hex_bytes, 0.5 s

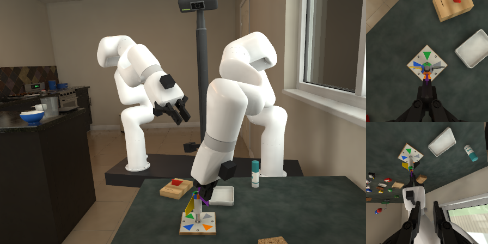R -18 156 796, 50 73 -46, 77 -13 63, 24. L 43 335 644, -22 94 25, 77 1 64, 0. Camera 454, -1 22 98, 100 6 0

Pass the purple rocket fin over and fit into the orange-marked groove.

800800800800800800BAF78E80393B800800800FFF
